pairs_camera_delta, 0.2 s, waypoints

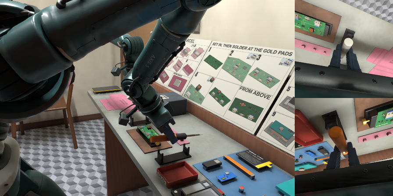R 70 116 667, 47 74 48, -36 -33 87, 18. L -41 12 860, 4 94 35, -52 -28 81, 14. Base. Camera 388, 2 -95 -32

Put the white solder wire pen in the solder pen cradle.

R: position x=+17 y=+13 z=+1 rotation rx=+0.5 ry=-1.8 rz=-5.6 grip=-18 | L: position x=+3 y=+14 z=+16 rotation rx=+7.2 ry=+7.0 rz=-11.1 grip=-14 | base forward=+0 left=+0 turn_left=+0.0
